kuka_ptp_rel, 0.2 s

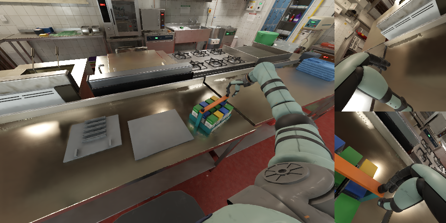R joints 31 70 4 58 99 -89 0, 487 -626 165, -6 -1 -100, 100 4 -6, 21, tips 12 21 105, 17 53 103, 4 56 105. L joints 130 112 -113 110 -132 95 -147, 418 506 334, 0 0 -100, -77 -64 0, 81, tips 13 10 103, 18 -89 104, 3 -90 105. Torso joints 297. Base. Head -22 41. Camera 105 -28 569, 65 -28 -70, -37 -93 3

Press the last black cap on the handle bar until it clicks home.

R: PTP_REL {A1 -0.15, A2 -0.47, A3 -0.02, A4 -0.39, A5 -0.43, A6 0.62, A7 -0.62}
R: GRIP(24.0)
R: SET_index({index_x -0.1, index_y 1.0, index_z -0.1})
L: PTP_REL {A1 0.03, A2 -0.15, A3 0.03, A4 -0.01, A5 -0.02, A6 0.11, A7 0.06}
